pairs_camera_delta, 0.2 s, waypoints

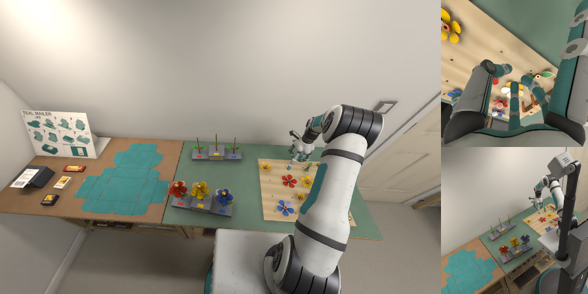R 454 60 980, 0 65 76, 92 30 -25, 26, tips 0 -21 147, 113 -36 129, 13 17 146, -12 17 147, -113 -37 129. Base. Camera 895, 0 -64 -76

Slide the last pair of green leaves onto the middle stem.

position x=+49 y=+16 z=+8 rotation rx=-0.1 ry=+6.1 rz=+7.3 grip=-1 thumb thumb_x=+0 thumb_y=+0 thumb_z=+0 index index_x=+0 index_y=+0 index_z=+0 middle middle_x=+0 middle_y=+0 middle_z=+1 ring ring_x=+0 ring_y=+0 ring_z=+0 little little_x=+0 little_y=+0 little_z=+0
